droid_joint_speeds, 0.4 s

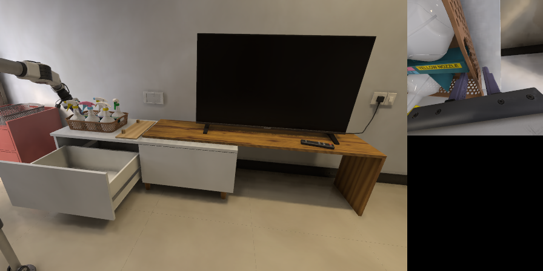R joints 8 75 -102 50 60 -67 49, 934 152 473, 35 -22 -91, -4 97 -25, 32. Torso joints 414. Base. Camera -245 -1028 905, 91 19 -38, 22 -98 3

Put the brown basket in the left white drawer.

[-0.20, -0.14, 0.07, -0.48, 0.02, 0.20, -0.22, 0.71, 0.000, 0.000, 0.000, 0.000]
